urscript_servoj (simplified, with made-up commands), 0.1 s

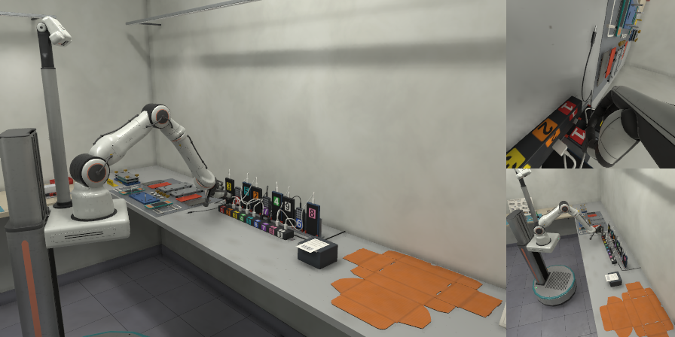R joints -26 53 96 -37 -42 -46, 727 414 855, 87 22 -44, -34 91 -21, 0, tips 24 56 155, 27 73 157, 10 64 90, -14 61 80, -31 59 72. Torso joints 578. Base. Camera 148 -1640 1538, 32 92 -24, 94 -33 -1
servoj([-0.4512, 0.9185, 1.6756, -0.6524, -0.7378, -0.8089])
rq_move(255)
set_thumb([0.024, 0.056, 0.155])
set_index([0.027, 0.073, 0.157])
set_middle([0.010, 0.064, 0.090])
set_ring([-0.014, 0.061, 0.080])
set_little([-0.031, 0.059, 0.072])
set_torso([0.578])
set_base([0.000, 0.000, 0.0000])

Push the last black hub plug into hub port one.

servoj([-0.4528, 0.9227, 1.6676, -0.6548, -0.7347, -0.8065])
set_thumb([0.025, 0.061, 0.152])
set_index([0.028, 0.068, 0.154])
set_middle([0.010, 0.064, 0.089])
set_ring([-0.014, 0.061, 0.079])
